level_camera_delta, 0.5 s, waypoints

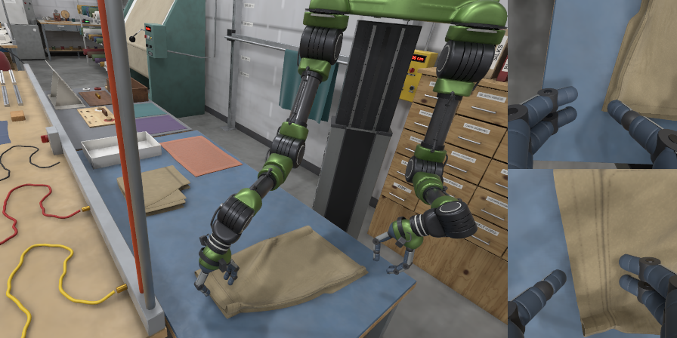R -44 697 585, 8 99 7, 79 -11 61, 53, tips 0 -36 146, 12 35 146, -12 35 147. L 447 630 645, -27 96 -4, -68 -16 71, 30, tips 0 24 145, 12 -23 146, -12 -23 146. Base. Camera 737, 4 47 88, 100 -8 0

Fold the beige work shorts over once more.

R501521501500500499501t500499500i500500500m500500500 L500500500500500500499t500500500i500499500m500499500 B500500500
